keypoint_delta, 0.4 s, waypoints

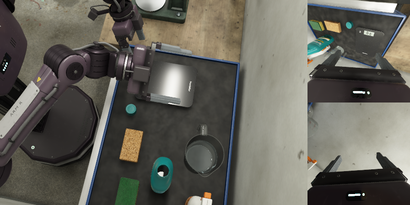R 68 628 285, 98 12 -15, 19 -62 76, 110. L -49 793 458, 27 89 -35, 19 31 93, 110. Camera 1016, 0 94 33, 100 0 0

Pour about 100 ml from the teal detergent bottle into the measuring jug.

R478538491489507491498465444 L513520512512498487510487492
